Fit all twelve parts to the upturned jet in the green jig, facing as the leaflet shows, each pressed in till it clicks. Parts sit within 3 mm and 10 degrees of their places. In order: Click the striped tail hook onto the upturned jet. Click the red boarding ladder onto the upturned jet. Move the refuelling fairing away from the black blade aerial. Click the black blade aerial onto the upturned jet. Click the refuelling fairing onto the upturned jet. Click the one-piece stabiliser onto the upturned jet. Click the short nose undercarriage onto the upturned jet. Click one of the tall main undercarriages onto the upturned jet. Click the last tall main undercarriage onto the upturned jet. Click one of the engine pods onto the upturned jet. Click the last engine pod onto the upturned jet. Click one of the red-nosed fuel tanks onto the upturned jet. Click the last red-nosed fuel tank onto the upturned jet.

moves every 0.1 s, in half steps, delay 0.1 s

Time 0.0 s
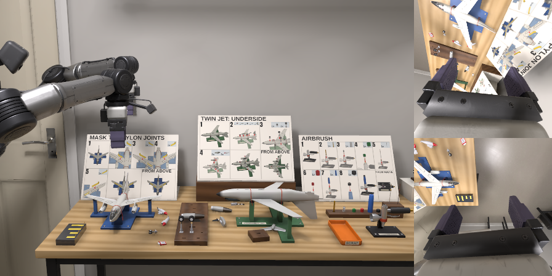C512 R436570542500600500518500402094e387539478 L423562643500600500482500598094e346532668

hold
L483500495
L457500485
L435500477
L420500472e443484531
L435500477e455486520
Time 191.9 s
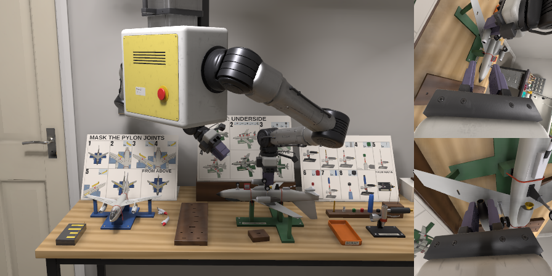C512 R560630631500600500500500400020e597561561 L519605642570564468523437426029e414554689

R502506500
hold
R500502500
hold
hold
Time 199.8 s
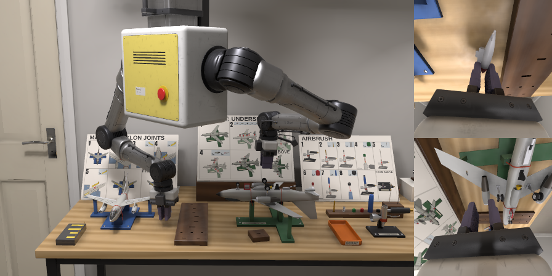C512 R557612631494600507513508401022e602554560 L463652601504600498597496475012e402587654

R474474505523464512500 L585428542486530468500
R474474505522466510500 L591434543488530468500
R472474505524466508500 L596438546490530467500
R470474505526466508500 L598440547492528465500
R470474505526466508500 L596444548494526465500
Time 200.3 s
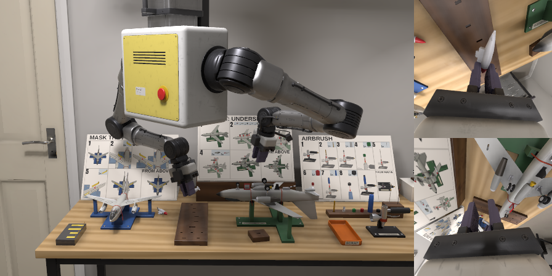C512 R550605633480595524542530415022e604553555 L487633613530594482580465452012e409578670

R471476507528466507500 L596446548496526464500
R471478509529468505500 L598444549495526462500
R469482510529470503500 L596442550497526462500
R468488512529470503500 L594444550499524462500
R470496514527474501500 L589444545499522462500
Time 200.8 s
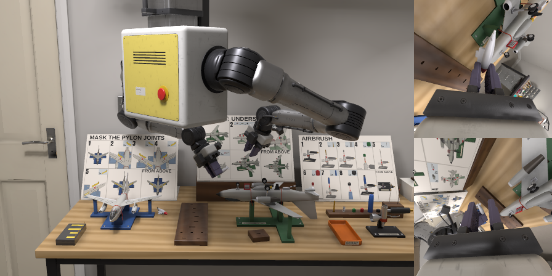C512 R541599635466585540563552442022e605554551 L513618626554578469550440437012e419569682

R476502512524478500500 L580448540502518465500
R481504509518484501500 L558460530501512473500
L527482513
hold
R500500500
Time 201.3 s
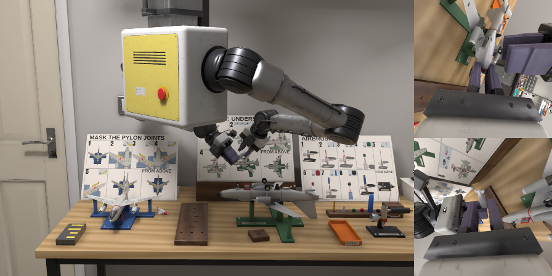C512 R537600637460578547570560461022e604556550 L529608634566565462527432432012e427562689

hold
hold
R495508507502500500500
R492516514504500501500
R488520514
R490518512
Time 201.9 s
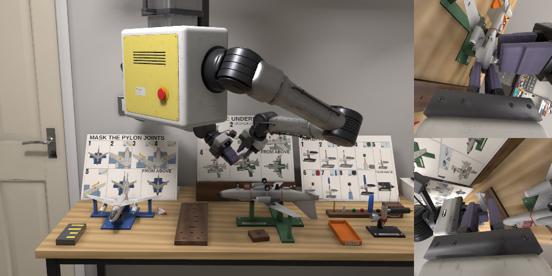C512 R536602639459577549569561462022e603558551 L528609634566565462528432432012e427562688

R492516510
R494512509
R497506505
hold
hold
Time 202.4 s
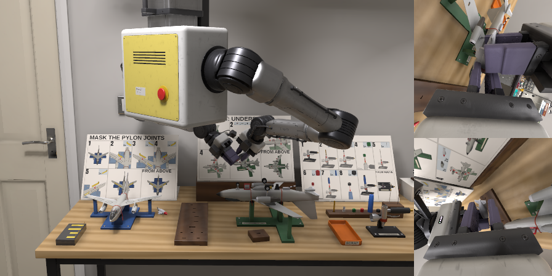C512 R534605641459577549569561462022e601560554 L528609634566565462528432432012e427562688

R500500500
R500500500500500500478
hold
hold
hold
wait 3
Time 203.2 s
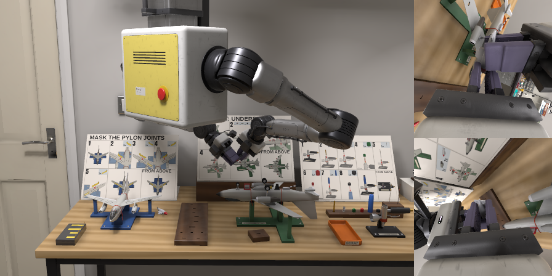C512 R534605641459577549569561462013e601560553 L528609634566565462528432432012e427562688

hold
L500500500500500500510
L500500500500500500509
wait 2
L491490506
L476476514
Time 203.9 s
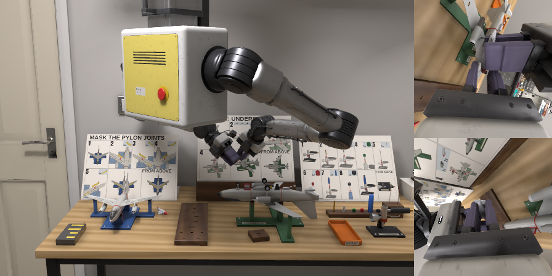C512 R534605641459577549569561462013e601560553 L528608634566565462528432432021e426561689

L472474515
L485486509
R512506500494506501500
R531514503485516505500
R552520507477528510500 L500500498
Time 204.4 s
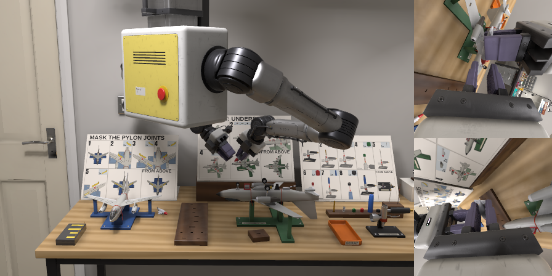C512 R536606641460578548567560457013e601560553 L524604636566565462528432432021e422558690

R572522507470538514500
R583526507464544513500 L500500500
R587526509463548511500
R583530509465550510500
R578538506467550510500
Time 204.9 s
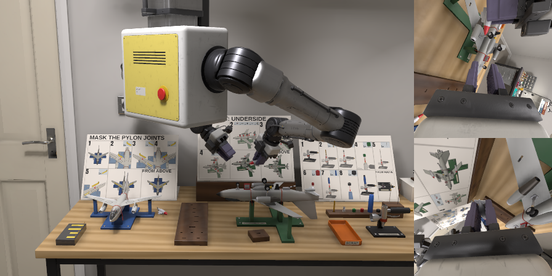C512 R556613644467587537536548420013e602559552 L524604636566565462528432432021e422558690

R566548506469548508500
R549554503472544505500
R531542501482532501500
R514520499492514499500
hold
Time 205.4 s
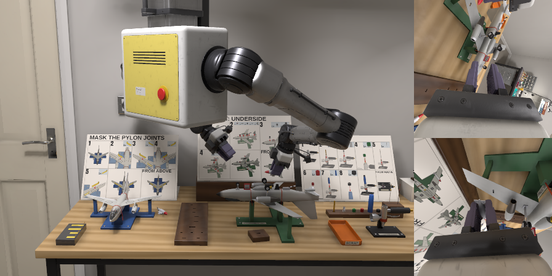C512 R569624645474593527502528404013e600561555 L524604636566565462528432432021e422558690

hold
hold
R497510496
R492520491
R490524488
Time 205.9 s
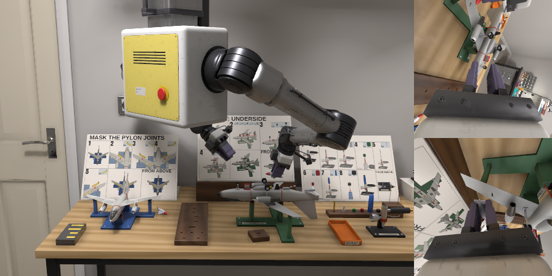C512 R570625644474593526501527404013e600561555 L524604636566565462528432432021e422558690

R492522489
R497524494
R500524498
R500518500
R500510502502500500500
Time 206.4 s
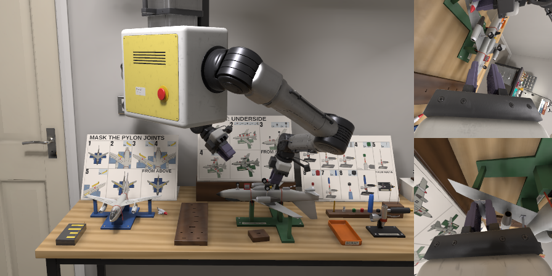C512 R568632642474593526501527404013e598565554 L524604636566565462528432432021e422558690

R502506502
hold
R500502500
R498502500
hold
R500502498
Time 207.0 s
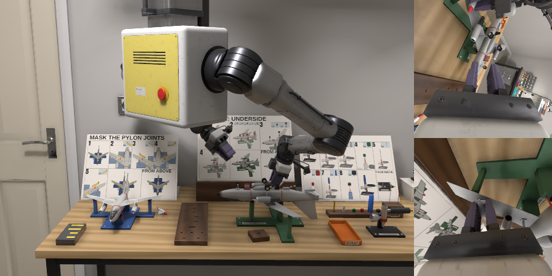C512 R568633643474593527501528404013e598565554 L524604636566565462528432432021e422558690

hold
R500502500
hold
hold
hold
R500504500
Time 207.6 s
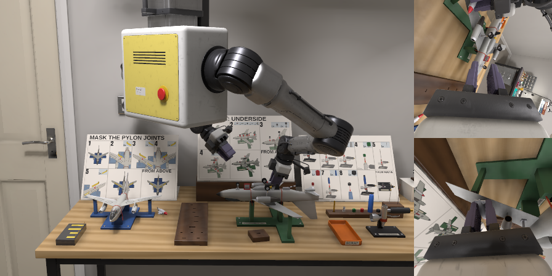C512 R568634642474593527501528404013e597566554 L524604636566565462528432432021e422558690

R500508500
R500512500
R500518500
hold
hold
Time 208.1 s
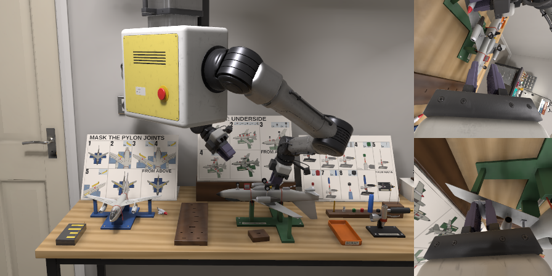C512 R568634642473592527501528404013e597566554 L524604636566565462528432432021e422557690

hold
R500506500500502498500
R500498500
R500496500
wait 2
R500496500500500500510 L500500500500500500503
R500496500500500500505
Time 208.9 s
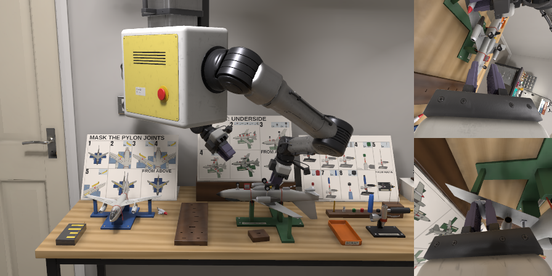C512 R568634642474593527500528404013e597566554 L524604636566565462528432432021e422558690

hold
hold
hold
hold
R500498500 L500504500502502500500
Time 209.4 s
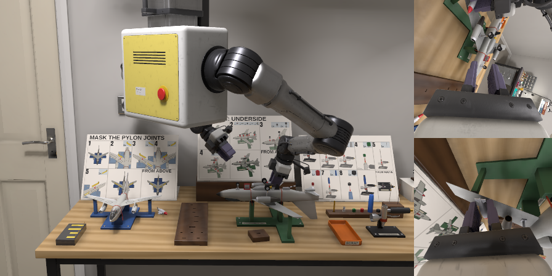C512 R568634642474593527500528404018e597566554 L524604636566565462528432432024e422558690

R502484498 L499520506515508505500
R505464495 L494540511530514511500
R507442495e523466494 L472552505541522515500
R504430497 L448558495548530518500
R500430500 L435556487551534521500
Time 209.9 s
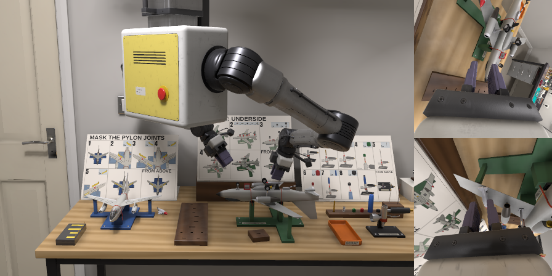C512 R569624642474593527500528404018e600562553 L520613637555578471522453415024e425558690

R498440500 L432552482549536524500
R498464500 L428548483545538526500
L426546483542538531500
L426544483539540534500e527522493
L426542483537540534500
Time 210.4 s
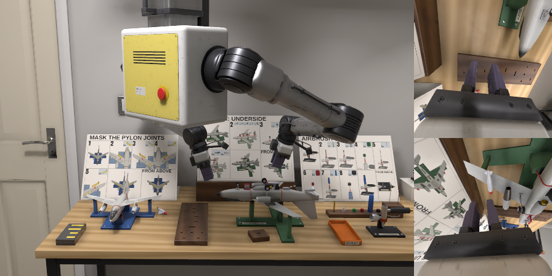C512 R569614642474593527500528404018e604556552 L499628633524597497490499400024e431562689

L423542481533542537500
L426542483529542539500
L426542485526542542500
L424542483524542542500
L422540484520540545500
